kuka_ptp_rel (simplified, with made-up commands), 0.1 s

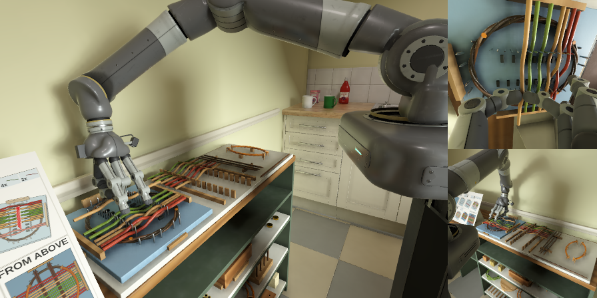R joints 17 63 29 67 -39 75 -169, 711 36 85, -15 18 -97, -90 37 21, 0, tips 0 -13 158, 30 97 176, 0 11 160, -30 95 176. Torso joints 840. Base. Camera 309 518 390, 20 -93 -31, -98 -20 -4

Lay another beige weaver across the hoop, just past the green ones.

PTP_REL {A1 0.42, A2 -0.24, A3 0.30, A4 0.88, A5 0.30, A6 -1.17, A7 0.23}
GRIP(0.5)
